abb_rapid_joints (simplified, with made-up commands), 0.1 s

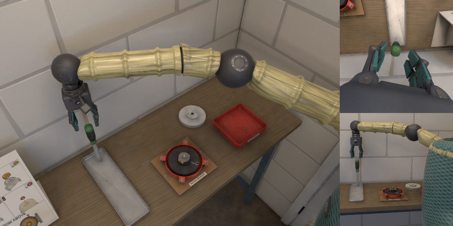R joints 107 -2 61 33 124 90 -102, 998 46 264, -1 0 -100, 74 68 0, 56. Torso joints 698. Base. Camera 462 503 1042, 28 -59 -76, -91 -42 0
MoveAbsJ [107.1,-1.9,61.0,33.5,124.1,89.5,-102.0], v10, fine, tool0;
g_MoveTo 55.6;
Set_torso [698.1];
Set_base [0.0,0.0,0.0];

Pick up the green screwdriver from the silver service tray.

MoveAbsJ [106.6,-1.3,61.2,34.8,123.6,88.5,-103.9], v60, fine, tool0;
